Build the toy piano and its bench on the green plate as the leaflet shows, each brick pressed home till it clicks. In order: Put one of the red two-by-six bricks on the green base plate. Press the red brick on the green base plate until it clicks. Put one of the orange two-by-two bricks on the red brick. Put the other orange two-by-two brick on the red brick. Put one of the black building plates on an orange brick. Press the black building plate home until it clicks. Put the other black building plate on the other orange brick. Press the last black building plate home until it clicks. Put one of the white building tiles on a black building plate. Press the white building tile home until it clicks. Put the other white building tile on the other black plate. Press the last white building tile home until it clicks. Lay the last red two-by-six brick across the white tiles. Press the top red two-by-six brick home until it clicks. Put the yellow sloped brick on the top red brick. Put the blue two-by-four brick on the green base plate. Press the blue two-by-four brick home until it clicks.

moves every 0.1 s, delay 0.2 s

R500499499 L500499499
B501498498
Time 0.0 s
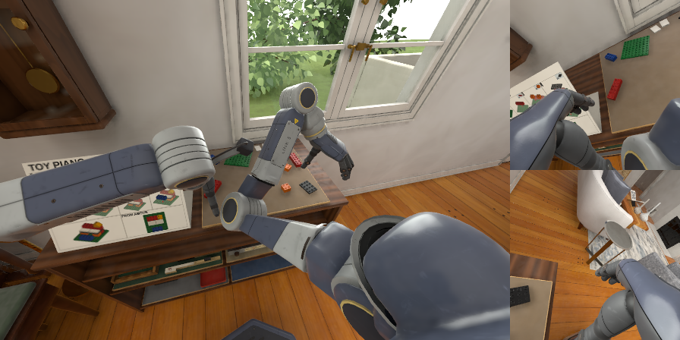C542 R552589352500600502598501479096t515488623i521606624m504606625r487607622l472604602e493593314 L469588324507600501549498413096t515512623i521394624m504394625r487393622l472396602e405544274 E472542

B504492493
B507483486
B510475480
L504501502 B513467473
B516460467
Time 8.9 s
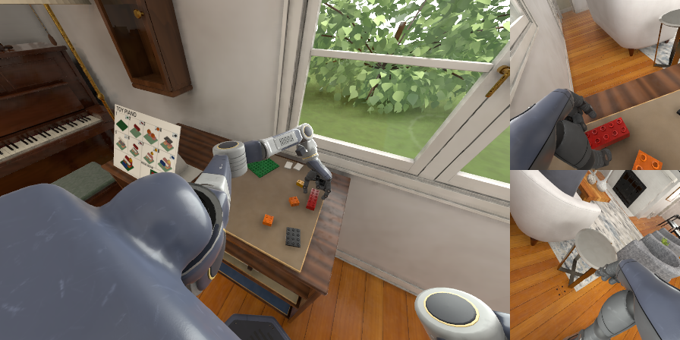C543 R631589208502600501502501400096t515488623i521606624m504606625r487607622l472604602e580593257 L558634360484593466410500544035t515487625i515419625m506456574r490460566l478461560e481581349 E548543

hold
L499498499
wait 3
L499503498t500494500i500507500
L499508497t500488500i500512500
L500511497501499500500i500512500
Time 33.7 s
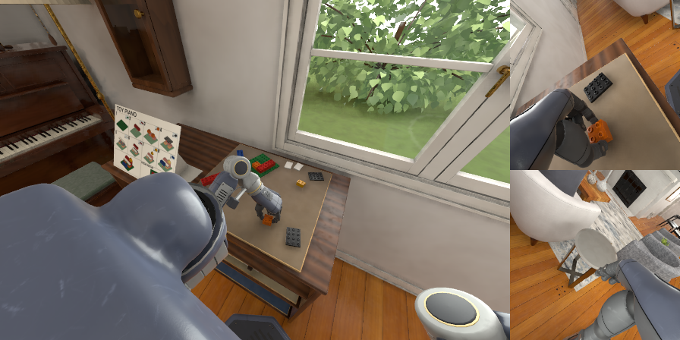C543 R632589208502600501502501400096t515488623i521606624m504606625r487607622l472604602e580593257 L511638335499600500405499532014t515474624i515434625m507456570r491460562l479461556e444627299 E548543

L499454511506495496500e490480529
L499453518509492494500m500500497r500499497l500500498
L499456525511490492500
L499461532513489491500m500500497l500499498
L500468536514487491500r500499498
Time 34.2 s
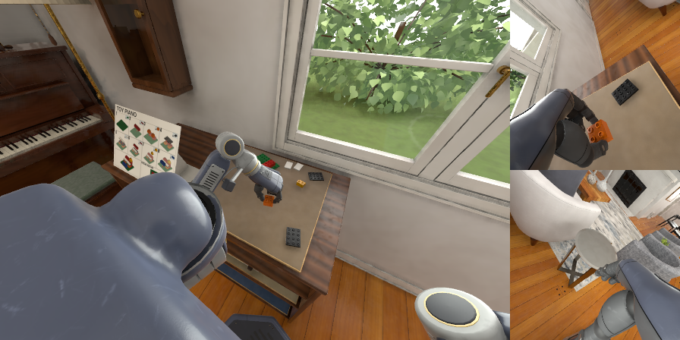C543 R632589208502600501502501400096t515488623i521606624m504606625r487607622l472604602e580593257 L511616343506599511403503523014t515474624i515434625m507456566r490459558l479460553e440619312 E548543

L500475540514485490500
L500480543512485490500m500499499r500499499l500499499e499498502
L500485546509484491500
L500490549506483492500
L500497551502483494500
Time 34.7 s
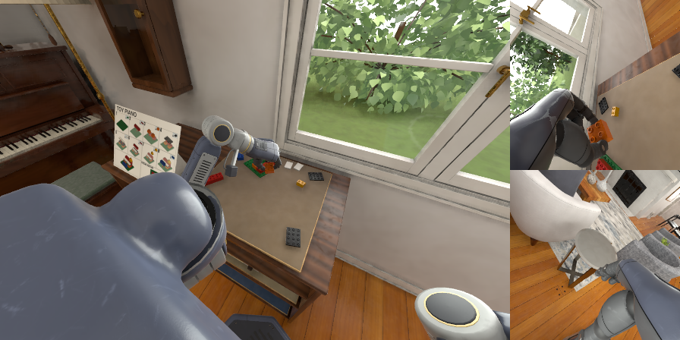C543 R632589208502600501502501400096t515488623i521606624m504606625r487607622l472604602e580593257 L511601366516591537402518499014t515474624i515434625m507455563r490458556l478459551e438615317 E548543

L500503552497483495500
L501508551492483497500
L501513550489484499500
L501519547486485501500e511480525
L502525543483485502500e513478525
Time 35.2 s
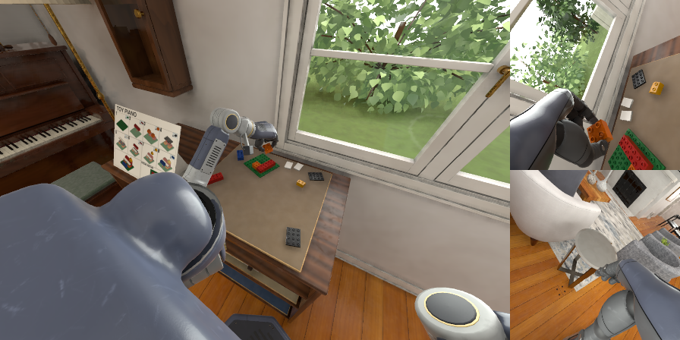C543 R632589208502600501502501400096t515488623i521606624m504606625r487607622l472604602e580593257 L512602394512593536409524467015t515474624i515434625m507455563r490458556l478459551e443611324 E548543

L501532538483487503500
L501538534484489503500
L501543526487491503500
L500545517490493503500
L500538509495496502500
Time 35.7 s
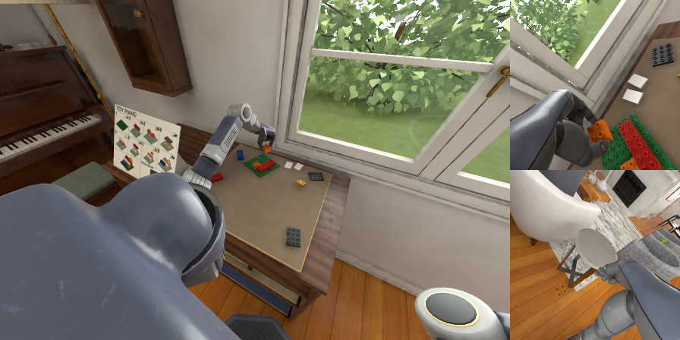C543 R632589208502600501502501400096t515488623i521606624m504606625r487607622l472604602e580593257 L512620416502600507419506441015t515474624i515434625m507455563r490458556l478459551e451601337 E548543

L499528502
L499515499500499501500
hold
L500499499500500500500
hold
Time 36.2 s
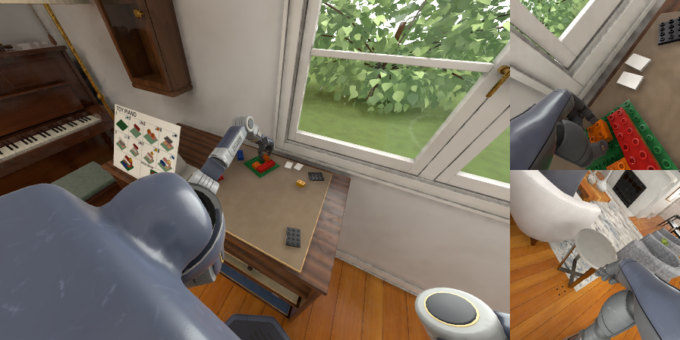C543 R632589208502600501502501400096t515488623i521606624m504606625r487607622l472604602e580593257 L512635419499600500423499437015t515474624i515434625m507455563r490458556l478459551e456602338 E548543

L500499498
L503500497500501498500
L504502496499501497500
L503503497
L501503498499500500500
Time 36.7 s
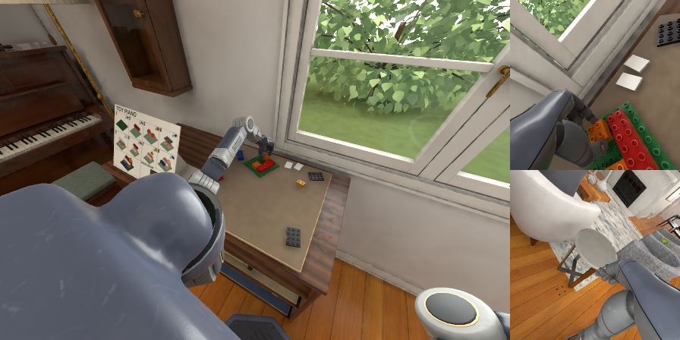C543 R632589208502600501502501400096t515488623i521606624m504606625r487607622l472604602e580593257 L513636419501600499422501437015t515474624i515434625m507455563r490458556l478459551e457602338 E548543

L501502497
L502500496
L500500496
hold
L500500499
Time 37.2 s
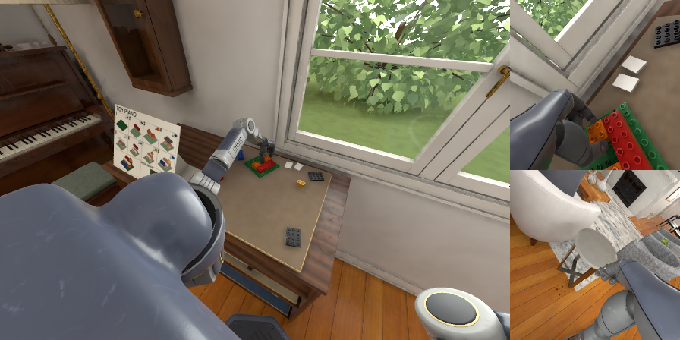C543 R632589208502600501502501400096t515488623i521606624m504606625r487607622l472604602e580593257 L514637418502600498422500438015t515474624i515434625m507455563r490458556l478459551e457603337 E548543

L502499501
L501499500
L499500499
L498504498e498499500
L498508498
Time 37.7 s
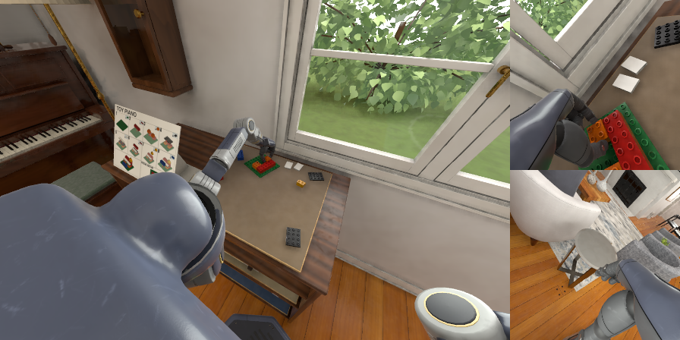C543 R632589208502600501502501400096t515488623i521606624m504606625r487607622l472604602e580593257 L514637418502600498422500438015t515474624i515434625m507455563r490458556l478459551e457603337 E548543

L498511498499500501500
L498513498498500501500
L498511498
L498510498
L499505498t502469488r499499500
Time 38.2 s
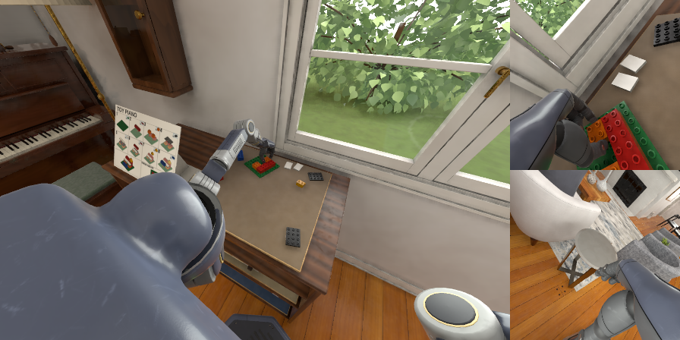C543 R632589208502600501502501400096t515488623i521606624m504606625r487607622l472604602e580593258 L514639419502600498422501438014t516474624i515434625m507455563r490458556l478459551e457603338 E548543

L499500499500500500500
L499499499
hold
hold
hold
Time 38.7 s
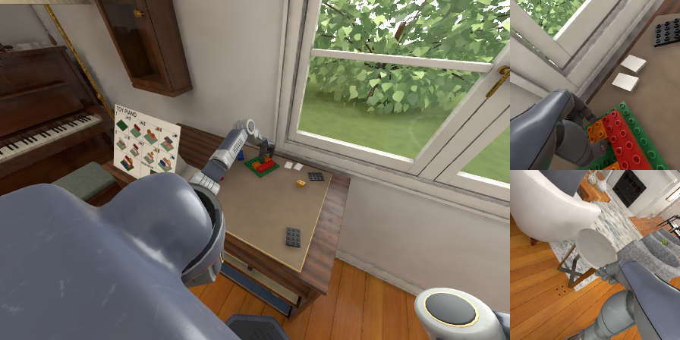C543 R632589208502600501502501400096t515488623i521606624m504606625r487607622l472604602e580593257 L514638418502600498422500438014t515474624i515434625m507455563r490457556l478459551e457603337 E548543

L500499498t501476492i504525491
L500498498t500492498i501509498
Lt500501500i500499500
L500498499t500502500i500498500
Lt500503500i500497500
L500496499t500503500i500496500
L500488497t500508500i500491500m500501505r500501502l500500503
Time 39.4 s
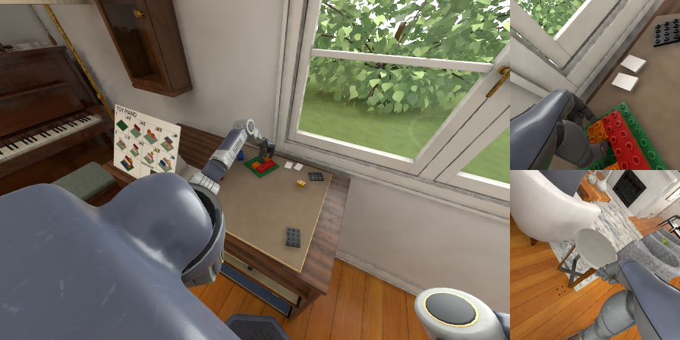C543 R632589208502600501502501400096t515488623i521606624m504606625r487607622l472604602e580593257 L513638418502600498422500438018t515476624i515432625m507455563r490457556l478459551e457603337 E548543

L501479494t500506500i500493500m500501506r500502506l500501503
L501476489m499500506r500501504l501502506
L502478485m499500506l500501504
L501487489m500501505r500500502l500500503
L501496495l500500502
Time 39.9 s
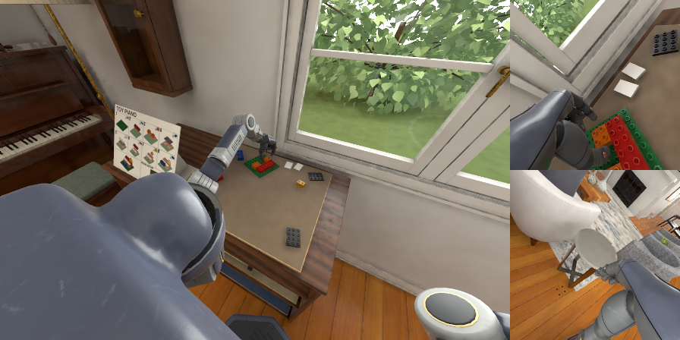C543 R632589208502600501502501400096t515488623i521606624m504606625r487607622l472604602e580593257 L514631416502600498422501438029t515484624i515423625m507456569r490459561l478460554e455602337 E548543

Lm500500502r500500502
Lr500500502
Lr500500502l501500501
Lr500500502
L500498498l501500501
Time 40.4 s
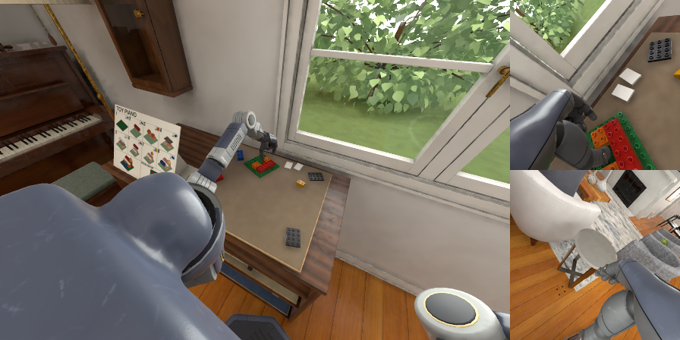C543 R632589208502600501502501400096t515488623i521606624m504606625r487607622l472604602e580593257 L514628413502600498422500438029t515484624i515423625m506456574r490459564l478461558e455602337 E548543

L500497498r500501501
hold
Lr500501501
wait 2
Li500498500
Lt500506501i500491501
Lt500517502i500484501
Lt500524500i500477499
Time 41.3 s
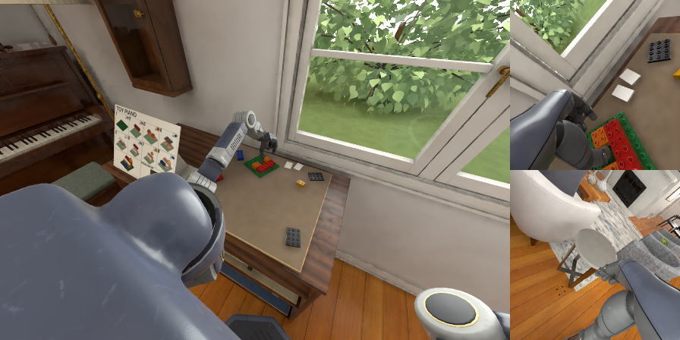C543 R632589208502600501502501400096t515488623i521606624m504606625r487607622l472604602e580593257 L514627413502600498422500438030t515484624i515422625m506456574r490460566l479461559e455602337 E548543

Lt501521497i501481497
hold
hold
hold
hold
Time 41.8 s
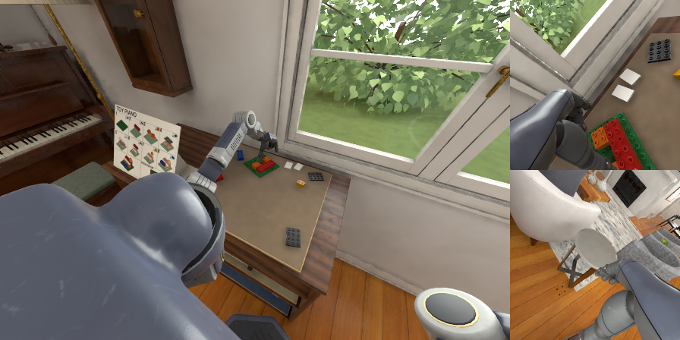C543 R632589208502600501502501400096t515488623i521606624m504606625r487607622l472604602e580593257 L514627413502600498422500438068t516510623i515398625m506456574r490460566l479461559e455602337 E548543

hold
hold
hold
Le506504500
Le514509498
Le519511497
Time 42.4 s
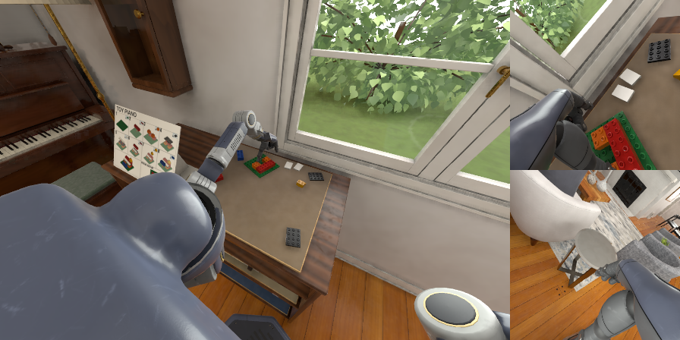C543 R632589208502600501502501400096t515488623i521606624m504606625r487607622l472604602e580593257 L514627413502600498422500438070t516512623i515398625m506456574r490460566l479461559e455602337 E548543

Le520510497
Le520509497
Le520507497
Le520506497
L500498498t499490502i499504501e519506497
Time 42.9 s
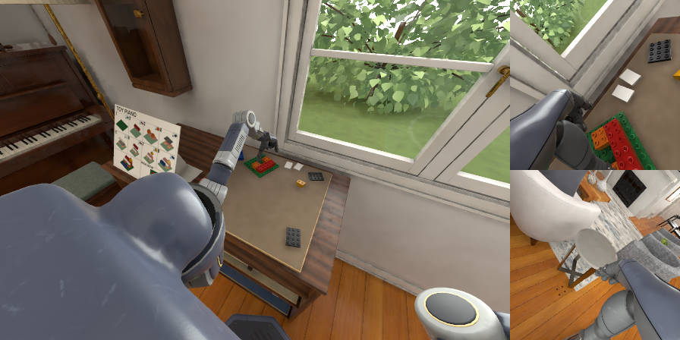C543 R632589208502600501502501400096t515488623i521606624m504606625r487607622l472604602e580593257 L514627413502600498422501438070t516512623i515398625m506456574r490460566l479461559e464608335 E548543

L501496491502498499500t500484501i500512501e511511492
L503493482503496497500t500483496i500510500
L504493470505494494500t500488493i500507498
L505495460506492491500i500505492
L506497452506490489500t500495499i500505500m500500499r500500499
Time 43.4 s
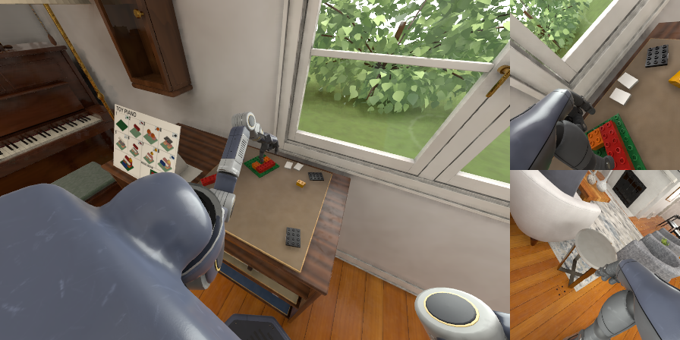C543 R631589208502600501502501400096t515488623i521606624m504606625r487607622l472604602e580593257 L515625408506600502425505435047t515495622i515410626m506456574r490460566l479461559e470614331 E548543

L507498449505489488500t500500499i500500498m500500501r500499500
L508499447502489488500i500501496m500500501r500499500
L508500447499490488500t499502499i500500495m500500501r500500501
L508502447497490488500i500500496
L508503447495490489500m500500499
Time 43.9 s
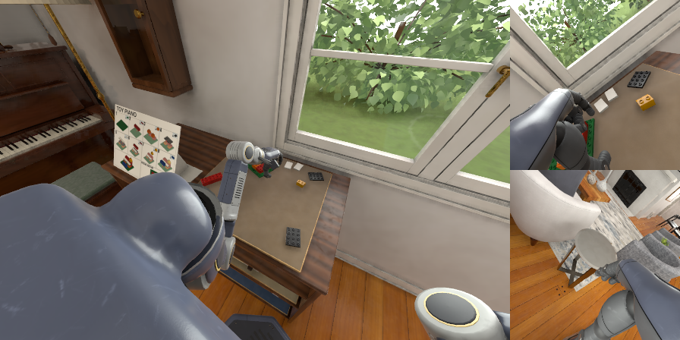C543 R632589208502600501502501400096t515488623i521606624m504606625r487607622l472604602e580593257 L520624382525596514443526422040t515491617i515415620m506456575r490459566l479461559e471632304 E548543

L508504448493491490500
L509505448491491491500
L509506448489491493500t501500499
L508507449487492494500
L508510450486493495500
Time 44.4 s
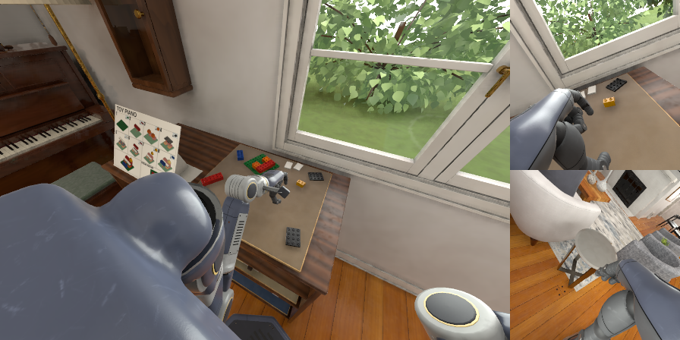C543 R632589208502600501502501400096t515488623i521606624m504606625r487607622l472604602e580593257 L525626353541591509464525410042t515492617i515415617m506456574r490460567l479461559e472637273 E548543

L508513451486493497500
L508516456487493500500e489487463
L507518462489494501500e487486470
L504518475493496501500e484489481
L501517487e485493491
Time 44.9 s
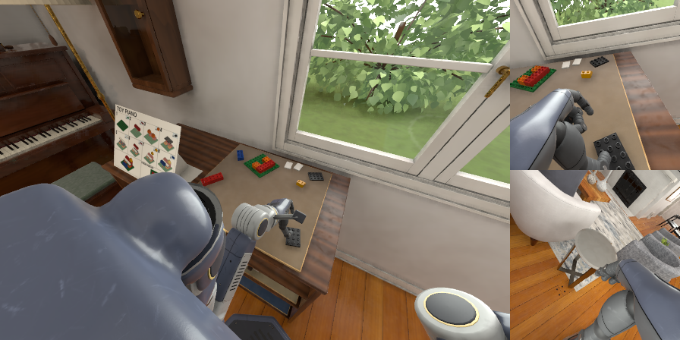C543 R632589208502600501502501400096t515488623i521606624m504606625r487607622l472604602e580593257 L530633326546588493479503402041t515492617i515415617m506456574r490460567l479461559e467631248 E548543

L500510495498500500500e491498497
Le498500501
L499500499500500500500
L499500499
hold
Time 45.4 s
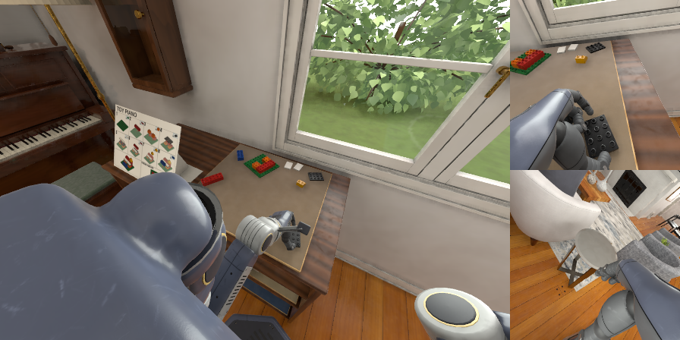C543 R632589208502600501502501400096t515488623i521606624m504606625r487607622l472604602e580593257 L531639320546588490482498402041t515492617i515415617m506456574r490460567l479461559e461627242 E548543

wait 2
L499500501
L499501501
hold
L499500500
hold
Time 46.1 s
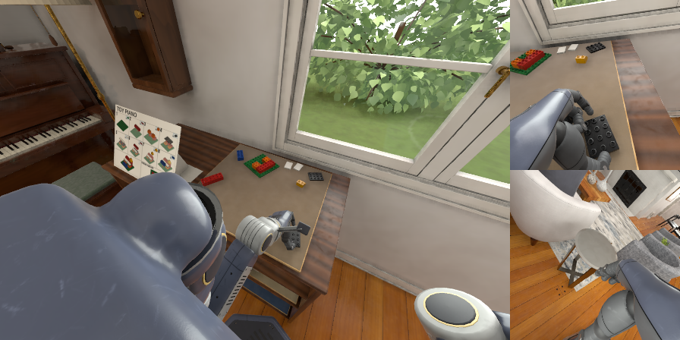C543 R632589208502600501502501400096t515488623i521606624m504606625r487607622l472604602e580593257 L531639321546588490482498402041t515492617i515415617m506456574r490460567l479461559e460627242 E548543

hold
L499502499
L499506499
L499508499
L499508499e495499499
hold
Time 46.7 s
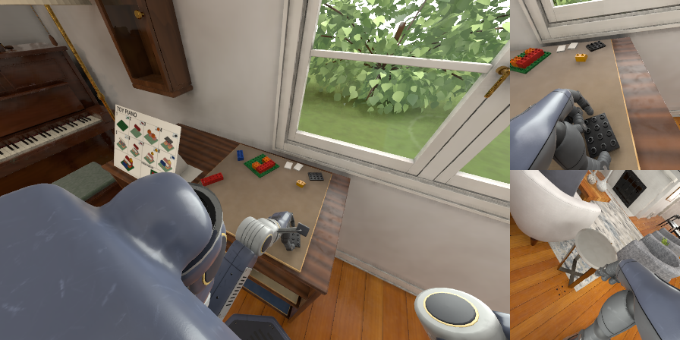C543 R632589208502600501502501400096t515488623i521606624m504606625r487607622l472604602e580593257 L531641321546588490482498402041t515492617i515415617m506456574r490460567l479461559e460626241 E548543

L499501500
hold
Li499500501
Lt500497497i500505494
L499502500t501488490i501512490
Lt500493500i500506500m500500499r500500499
L499502499t499497502i500502504m500500498r500500497l500500498
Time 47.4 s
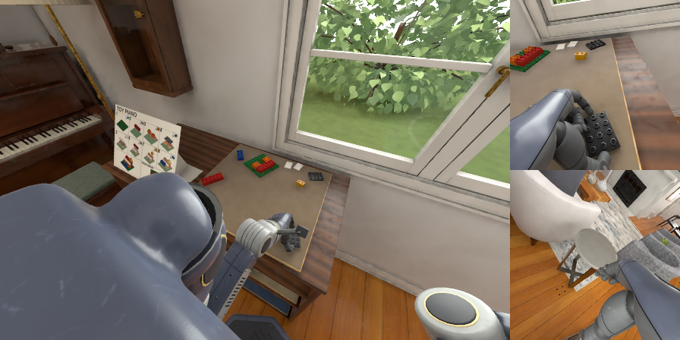C543 R632589208502600501502501400096t515488623i521606624m504606625r487607622l472604602e580593257 L531643321546588490482499402040t515491616i515416616m506456574r490460567l479461559e459626241 E548543

L499502499t498497503i500505503m500500497
Lt499493496i501506497m500500497r500500497l500500497
L500504499t499493496i501507496m500500497r500500497
L499494501
L498482506500498500500t499491498i501509498m500500498r500499498l500499498
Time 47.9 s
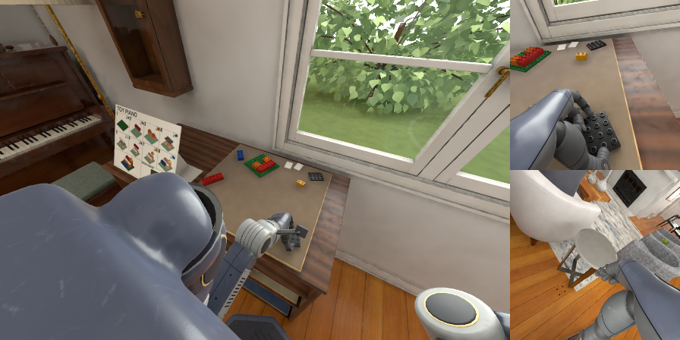C543 R632589208502600501502501400096t515488623i521606624m504606625r487607622l472604602e580593258 L531643321546588491482499402034t517487614i516419614m506456571r490460564l479460557e459626241 E548543

L496471519500495500500
L494467531500492500500t501489498i501511498m500500498r500499498
L492471541501489501500
L490477547501487501500t501487497i501512497m500500498r500499498l501500499
L489482550501486500500
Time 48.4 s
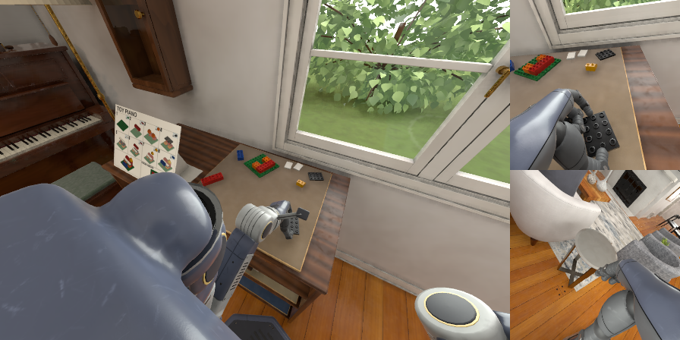C543 R632589208502600501502501400096t515488623i521606624m504606625r487607622l472604602e580593258 L530632329546588494489499401035t516488612i516419613m506456568r490459560l478459555e465633255 E548543

L489486552501486500500t500486497i501514497m500499498l500500499
L490490552501486500500
L490492552501485500500t501484497i502515496r500499499l500499499
L490495552501485500500
L489497553501486500500t501483497i502517496m500500499r500499498l500499498
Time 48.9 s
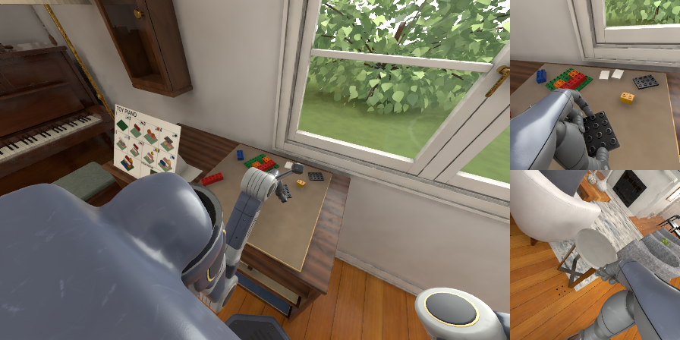C543 R632589208502600501502501400096t515488623i521606624m504606625r487607622l472604602e580593257 L524623358545589507516500401035t516488612i515419613m506455565r490458559l478459553e474636286 E548543

L490500553501486499500
L490503553501485499500t501482496i502518495m500500498
L490506553501486499500
L490509551500486499500e503488527
L491514547500487498500
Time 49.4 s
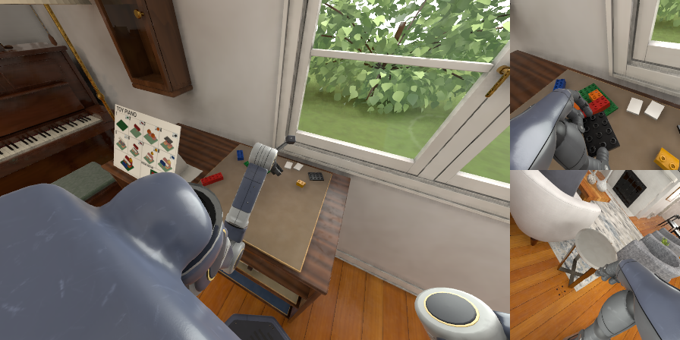C543 R632589208502600501502501400096t515488623i521606624m504606625r487607622l472604602e580593257 L518623388542588520542500409035t516487612i515419613m506455564r490457557l478458551e478631305 E548543

L492518541500489498500
L495520527500493499500
L497518513501496500500
L499510504
L500503499
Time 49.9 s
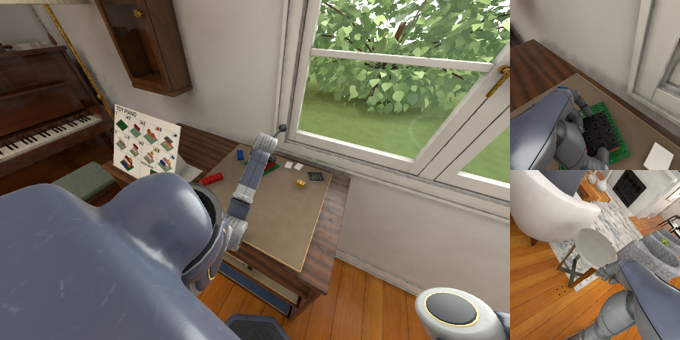C543 R632589208502600501502501400096t515488623i521606624m504606625r487607622l472604602e580593257 L514631412540588527560497420035t517487612i515419613m506455563r490457556l478458551e480626316 E548543

hold
hold
hold
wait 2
L500499498
hold
